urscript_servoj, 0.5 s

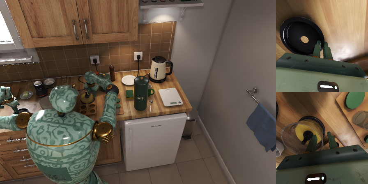R joints 109 -1 -108 59 137 -91 -88, 567 28 65, 2 7 -100, -16 -98 -8, 35. L joints 131 104 -122 99 -132 109 -54, 331 589 16, 1 -1 -100, 28 96 -1, 11. Torso joints 296. Base. Camera -591 -523 1215, 74 10 -67, 16 -99 2
servoj([1.9086, -0.0118, -1.8873, 1.0347, 2.3912, -1.5826, -1.5279]) # right
rq_move(174) # right
servoj([2.2803, 1.8113, -2.1252, 1.7348, -2.2969, 1.9006, -0.9392]) # left
rq_move(231) # left
set_torso([0.296])
set_base([0.000, 0.000, 0.0000])

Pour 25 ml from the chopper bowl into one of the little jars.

servoj([1.9067, -0.0167, -1.8865, 1.0249, 2.3928, -1.5854, -1.5310]) # right
rq_move(255) # right
servoj([2.2788, 1.8092, -2.1356, 1.7413, -2.3036, 1.8881, -0.9237]) # left
rq_move(194) # left
set_base([0.000, 0.000, -0.0004])
